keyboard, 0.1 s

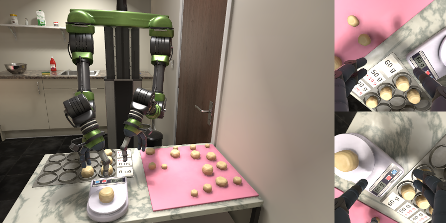R -248 456 671, 0 100 1, -84 -1 54, 87, tips 0 -53 146, 12 51 147, -12 52 147. L -123 451 780, 0 100 -1, -50 -1 -87, 89, tips 0 53 146, 12 -52 146, -12 -52 146. Base. Camera 563, 1 32 95, 100 -4 0

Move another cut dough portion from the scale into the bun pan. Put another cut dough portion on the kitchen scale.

R> d8 s10 L> d7 w21
